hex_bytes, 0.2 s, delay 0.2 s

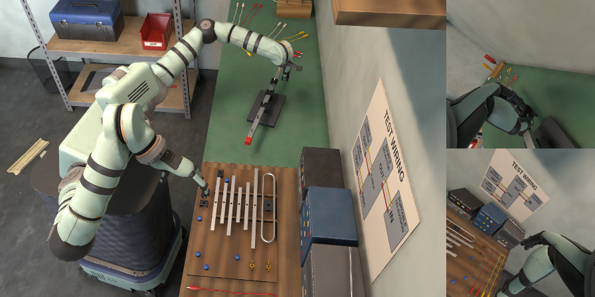R -90 680 479, 0 100 0, 95 0 -30, 81, tips 13 -10 103, 18 89 104, 3 90 105. L 253 984 1245, 1 100 2, -36 2 -93, 16, tips 14 -24 104, 18 -53 105, 3 -53 105. Base. Camera 1134, 0 76 65, 100 1 0

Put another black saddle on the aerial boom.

80C8047FF8008008000008008008008008008008008008008067F580B800800800FB780080080080080080080080080076CAAC805
